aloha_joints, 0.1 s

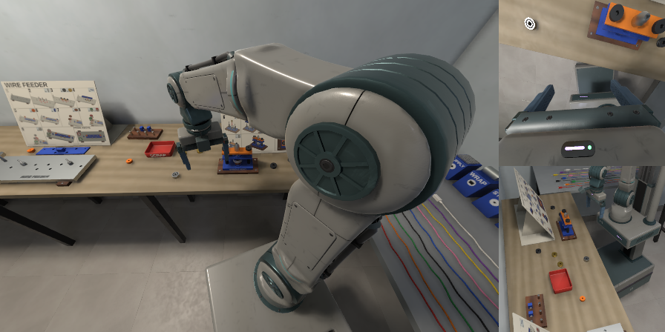R joints -22 -4 -1 112 0 72 20, 393 124 183, 0 0 -100, 0 -100 0, 110. Torso joints 345. Camera -1 124 556, 64 -23 -73, -33 -94 0
[-0.378, -0.073, -0.022, 1.953, -0.002, 1.261, 0.357, 1.00, 0.345]

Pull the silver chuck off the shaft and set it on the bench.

[-0.378, -0.073, -0.022, 1.953, -0.002, 1.261, 0.357, 0.65, 0.345]
